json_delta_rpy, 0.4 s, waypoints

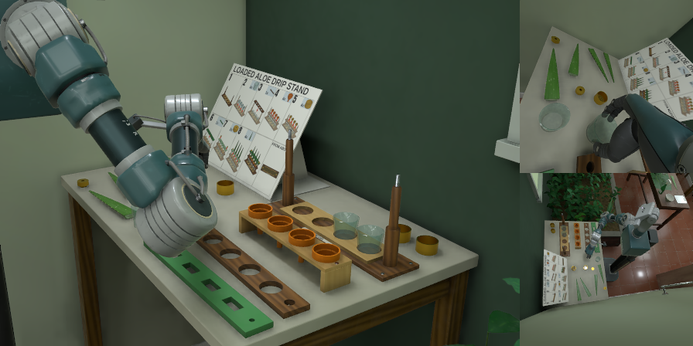R 344 17 92, 0 -1 -100, 43 90 -1, 46, tips 15 15 124, 24 76 126, 6 76 126, -10 40 58, -21 40 53. Base. Camera -91 -1174 595, 43 83 -35, 89 -46 1

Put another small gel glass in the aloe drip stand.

{"arm": {"position": {"x": 80.0, "y": -48.2, "z": 29.0}, "rotation": {"roll": 0.0, "pitch": 0.2, "yaw": -8.3}, "grip": 0.33, "thumb": {"thumb_x": 0.1, "thumb_y": 11.6, "thumb_z": -1.9}, "index": {"index_x": -0.7, "index_y": -6.3, "index_z": -0.7}, "middle": {"middle_x": 0.0, "middle_y": -6.3, "middle_z": -1.2}, "ring": {"ring_x": -0.1, "ring_y": 0.3, "ring_z": -0.6}, "little": {"little_x": 0.3, "little_y": 0.2, "little_z": -0.2}}, "base": {"forward": -1.0, "left": 0.7, "turn_left": 0.0}}
